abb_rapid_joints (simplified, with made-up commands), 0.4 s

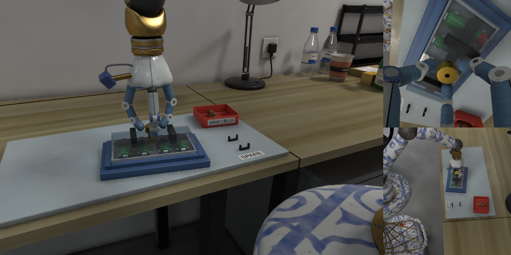R joints -4 37 -2 97 1 46 28, 550 19 90, 0 -1 -100, 90 -44 1, 36, tips 0 -26 146, 23 13 147, -23 13 147. Torso joints 521. Base. Camera 92 300 326, 69 -59 -41, -64 -76 1
MoveAbsJ [-4.0,36.7,-2.1,97.1,1.0,45.9,27.7], v10, fine, tool0;
g_MoveTo 36.4;
Set_thumb [0.0,-26.2,146.1];
Set_index [22.8,13.0,146.5];
Set_middle [-22.7,12.9,146.6];
Set_torso [520.9];
Set_base [0.0,0.0,0.0];

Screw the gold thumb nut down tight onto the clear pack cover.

MoveAbsJ [1.1,36.8,4.7,97.2,-4.4,45.7,3.4], v80, fine, tool0;
g_MoveTo 36.7;
Set_thumb [0.0,-26.3,146.1];
Set_index [22.8,13.1,146.5];
Set_middle [-22.3,12.4,146.6];
Set_base [0.1,0.0,0.0];
